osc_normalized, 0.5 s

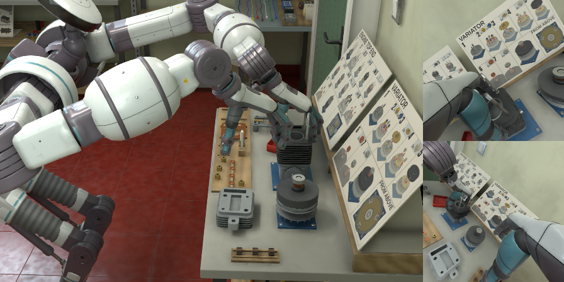R 718 -445 286, 0 0 -100, 94 34 0, 111, tips 21 -8 153, 30 124 155, 6 124 155. L 846 -141 141, 0 1 -100, -100 1 0, 91, tips 25 -6 153, 30 -117 156, 6 -117 154. Base. Camera 686 -1513 896, -5 87 -49, 100 5 -1

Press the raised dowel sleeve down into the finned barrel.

[0.000, 0.000, 0.000, 0.000, 0.000, 0.000, -0.87, 0.000, 0.000, 0.000, 0.000, 0.000, 0.000, 0.000, 0.000, 0.000, 0.013, -0.010, 0.003, 0.000, 0.000, 0.000, -0.28, 0.000, 0.000, 0.000, 0.000, 0.000, 0.000, 0.000, 0.000, 0.000, 0.000, 0.000, 0.000]
